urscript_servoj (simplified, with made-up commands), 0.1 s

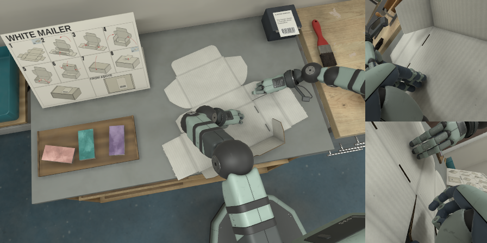R joints 91 29 32 65 -25 -29 -102, 595 -138 7, 29 23 -93, 10 96 26, 33, tips 11 8 91, 13 69 92, 5 37 63, -8 33 56. L joints 101 -10 -14 65 -58 -18 -58, 521 36 13, 1 -3 -100, 8 100 -3, 81, tips 15 8 103, 18 -89 104, 3 -89 105, -11 -90 102. Torso joints 789. Base. Camera 306 310 1006, 29 -12 -95, -40 -92 -1
right: servoj([1.5838, 0.4980, 0.5594, 1.1346, -0.4374, -0.5112, -1.7826])
right: rq_move(152)
right: set_thumb([0.011, 0.008, 0.091])
right: set_index([0.013, 0.069, 0.092])
right: set_middle([0.005, 0.037, 0.063])
right: set_ring([-0.008, 0.033, 0.056])
left: servoj([1.7647, -0.1743, -0.2357, 1.1374, -1.0108, -0.3178, -1.0188])
left: rq_move(0)
left: set_thumb([0.015, 0.008, 0.103])
left: set_index([0.018, -0.089, 0.104])
left: set_middle([0.003, -0.089, 0.105])
left: set_ring([-0.011, -0.090, 0.102])
set_torso([0.789])
set_base([0.000, 0.000, 0.0000])

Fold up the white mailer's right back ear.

right: servoj([1.4671, 0.5454, 0.6659, 1.0345, -0.5776, -0.6370, -1.7710])
right: rq_move(155)
right: set_thumb([0.013, 0.009, 0.091])
right: set_index([0.012, 0.069, 0.092])
right: set_ring([-0.008, 0.034, 0.056])
left: servoj([1.7542, -0.1700, -0.2328, 1.1261, -1.0087, -0.3222, -1.0161])
left: set_thumb([0.013, 0.006, 0.103])
left: set_middle([0.003, -0.090, 0.105])
set_base([0.000, 0.000, 0.0004])
